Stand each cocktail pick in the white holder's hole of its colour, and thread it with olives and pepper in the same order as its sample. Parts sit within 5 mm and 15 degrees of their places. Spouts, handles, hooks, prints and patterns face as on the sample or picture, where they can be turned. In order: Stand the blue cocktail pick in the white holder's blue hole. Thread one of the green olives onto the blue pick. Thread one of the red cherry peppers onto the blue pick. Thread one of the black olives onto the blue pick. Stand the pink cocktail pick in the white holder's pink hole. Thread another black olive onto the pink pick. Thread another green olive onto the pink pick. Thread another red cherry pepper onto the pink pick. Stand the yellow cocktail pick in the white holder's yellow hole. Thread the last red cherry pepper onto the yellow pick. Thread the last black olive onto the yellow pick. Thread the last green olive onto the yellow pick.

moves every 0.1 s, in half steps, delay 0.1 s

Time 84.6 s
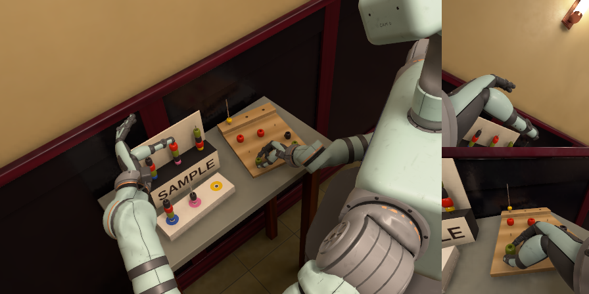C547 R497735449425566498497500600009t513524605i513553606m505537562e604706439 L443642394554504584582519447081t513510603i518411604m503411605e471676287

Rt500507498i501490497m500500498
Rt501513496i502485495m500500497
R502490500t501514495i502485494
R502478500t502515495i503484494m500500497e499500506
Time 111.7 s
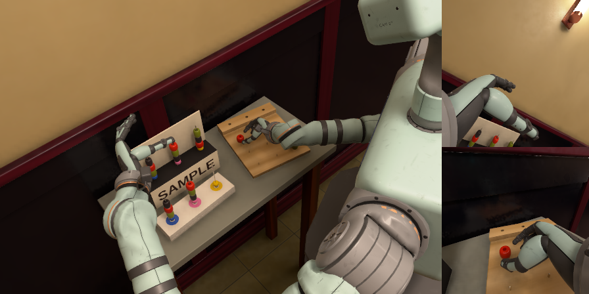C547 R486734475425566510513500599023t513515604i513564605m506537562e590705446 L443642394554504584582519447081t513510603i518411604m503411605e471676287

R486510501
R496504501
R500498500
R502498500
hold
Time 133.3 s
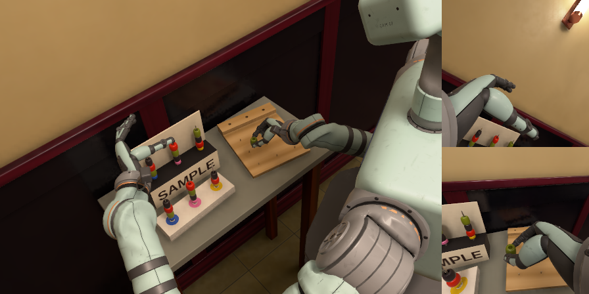C547 R490707443428569493490500600006t513525604i513551605m505537553e588710431 L443642394554504584582519447081t513510603i518411604m503411605e471676287

R419472454498478500500e413486541
R421480455500482502500e418482534
R429486459500486502500e425478532
R447492469498490500500e443482522
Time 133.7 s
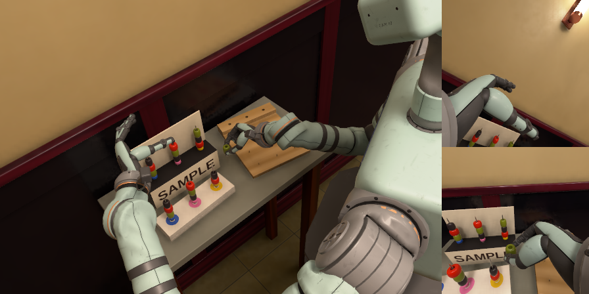C547 R472702432429568483476499597007t513525604i513551605m505538553e570706438 L442642394554504584582519447081t513510603i518411604m503411605e471676287

R469496481e466490506
R487498491
hold
hold
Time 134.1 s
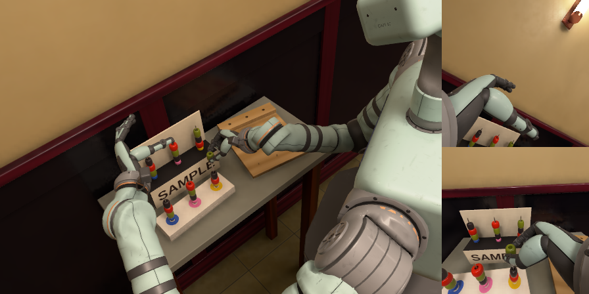C547 R465701428430569480473500596007t513525604i513551605m505538553e565704438 L442642394554504584582519447081t513510603i518411604m503411605e471676287

hold
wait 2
R502498501
hold
hold
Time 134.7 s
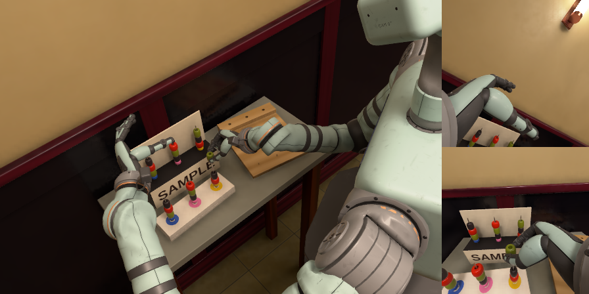C547 R465702428430568480473500596007t513525604i513551605m505538553e565704439 L443642394554504584582519447081t513510603i518411604m503411605e471676287

R503504503
R503514505
R503518503
R502518501
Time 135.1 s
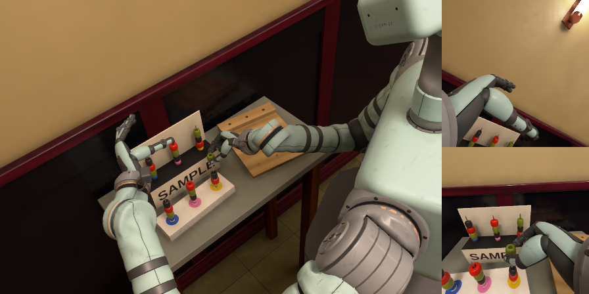C547 R465704429430568480473500596007t513525604i513551605m505538553e567705439 L443642394554504584582519447081t513510603i518411604m503411605e471676287

R502524501
R502530501
R502536501e511500512
R502540501e509498512
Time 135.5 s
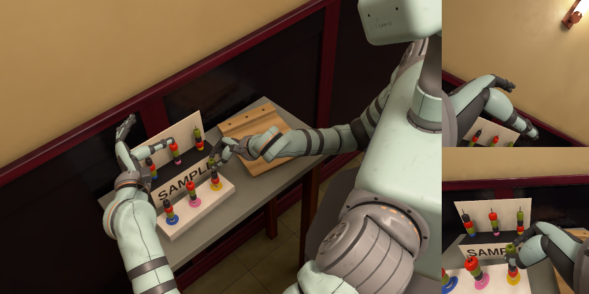C547 R465711429430568480473500596007t513525604i513551605m505538553e569705441 L443642394554504584582519447081t513510603i518411604m503411605e471676287

R502532501
R502520500
hold
hold
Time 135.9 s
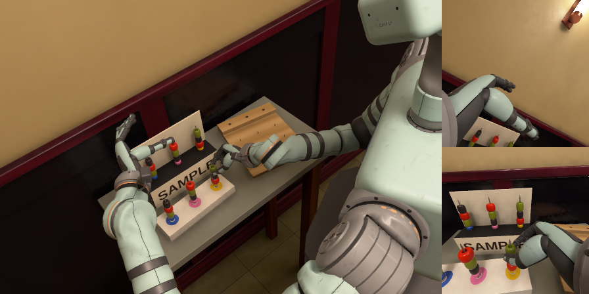C547 R465716429430568480473500596007t514525604i513550605m505538553e570705441 L443642394554504584582519447081t513510603i518411604m503411605e471676287

R502500501
hold
hold
R500498500t500511497i502490497
R500496500t500504499i501496499
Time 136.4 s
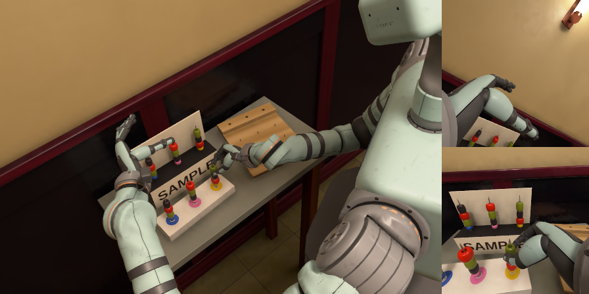C547 R465716429430568480473500596007t514525604i513551605m505538553e570705441 L443642394554504584582519447081t513510603i518411604m503411605e471676287

Rt500499500i500501500
R502496500t500499500
Rt500498500i500502500
Rt500498500i500502500
Rt499494500i499507500m500500501
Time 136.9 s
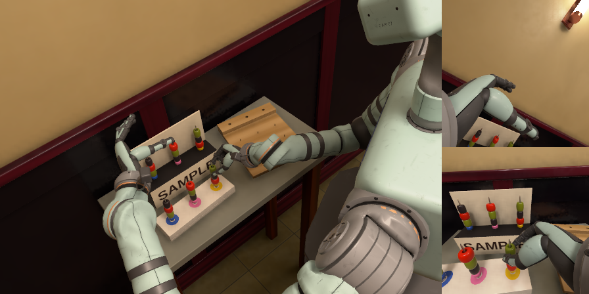C547 R465716429430568480473500596010t514523604i513553605m505538553e570705441 L443642394554504584582519447081t513510603i518411604m503411605e471676287

Rt499493500i499509500m500500502
Rt499495500m500498506
R502494500t499498500m500498506
Ri500501500m500499506
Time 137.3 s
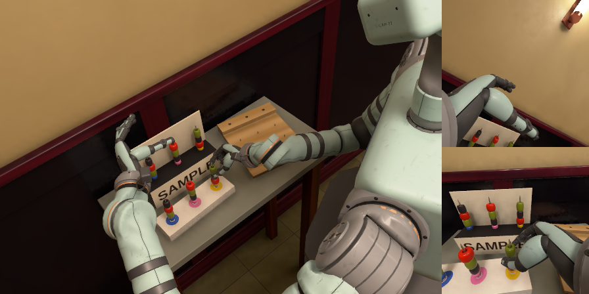C547 R465716429430568480473500596020t514517604i512562605m505537556e570705441 L443642394554504584582519447081t513510603i518411604m503411605e471676287

Rm500500505
hold
hold
R513490503
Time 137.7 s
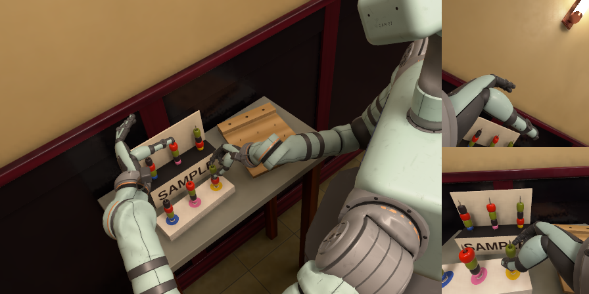C547 R465716429430568480473500596020t513516604i512562605m505536562e570705441 L443642394554504584582519447081t513510603i518411604m503411605e471676287

R529480508
R546466512
R558452517e538504512
R556442518e531502511
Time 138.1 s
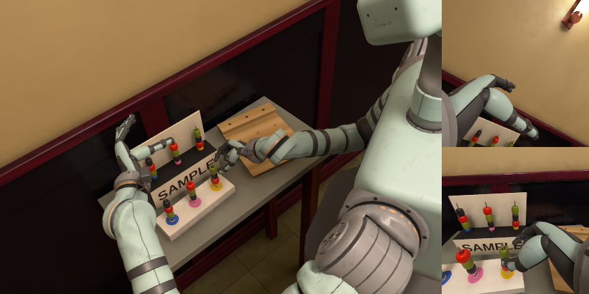C547 R472710431430568480473500596020t513516604i512562605m505536562e577706442 L442642394554504584582519447081t513510603i518411604m503411605e471676287

R549440515e523502503
R535452508
R522466505
R511482504
